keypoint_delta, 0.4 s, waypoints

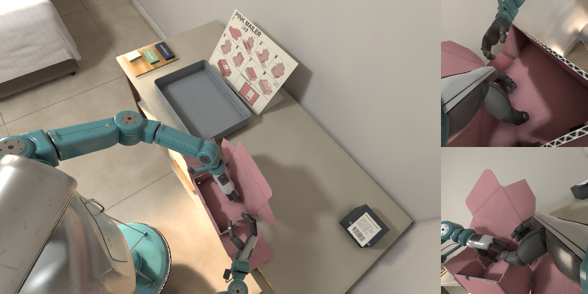R 138 885 152, -43 16 89, 87 -20 46, 39, tips 19 22 124, 21 76 125, 4 78 125. L 108 949 286, 18 98 11, -59 2 81, 62, tips 14 -9 124, 21 -86 125, 4 -86 125. Base. Camera 1767, 8 89 45, 100 -9 0

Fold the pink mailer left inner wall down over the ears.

R501503501493502497504501503t497495500i500501500m500500500 L499507503502500494496500501t501499501i500501500m500501500 B501500500
